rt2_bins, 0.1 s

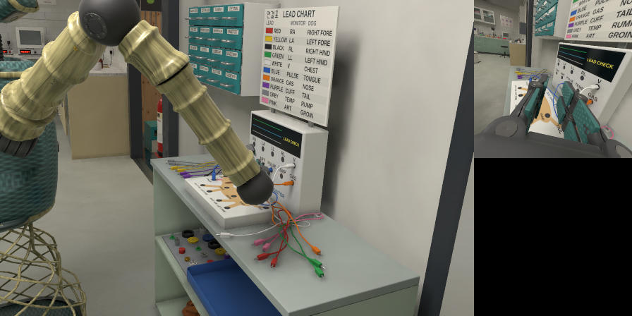R 662 -492 949, 46 88 -12, 87 -48 -14, 27. Base. Camera 55 -1498 1328, 47 84 -29, 88 -48 4

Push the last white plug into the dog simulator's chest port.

0 127 122 124 124 122 146 193 128 128 128
